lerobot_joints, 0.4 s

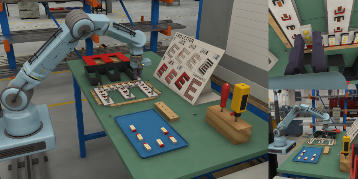R joints 15 40 31 82 -43 74 -92, 637 37 96, 1 0 -100, -100 -3 -1, 14. Torso joints 441. Base. Camera 124 -1144 622, 35 83 -42, 92 -39 1
{"j1.pos": 14.6, "j2.pos": 40.1, "j3.pos": 30.7, "j4.pos": 82.4, "j5.pos": -42.5, "j6.pos": 74.0, "j7.pos": -92.1, "grip.pos": 20, "t1.pos": 441.2, "forward.pos": 0.0, "left.pos": 0.0, "turn_left.pos": 0.0}

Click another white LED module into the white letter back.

{"j1.pos": 4.1, "j2.pos": 45.3, "j3.pos": 29.1, "j4.pos": 73.8, "j5.pos": -44.2, "j6.pos": 77.7, "j7.pos": -85.8, "grip.pos": 0, "t1.pos": 441.1, "forward.pos": 0.0, "left.pos": 0.1, "turn_left.pos": 0.0}
